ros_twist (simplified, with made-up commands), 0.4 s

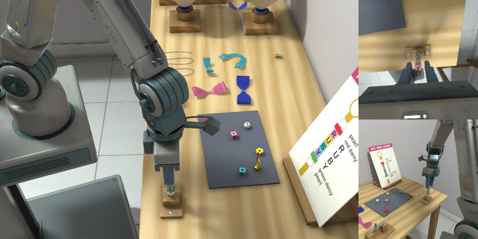R 305 -351 110, 1 0 -100, -31 -95 0, 29. Camera 166 -871 798, 21 68 -70, 95 -32 -2

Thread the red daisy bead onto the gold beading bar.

twist: {linear: {x: 0.033, y: -0.011, z: 0.003}, angular: {x: 0.00, y: 0.00, z: 0.00}}
gripper: {position: 0.031}
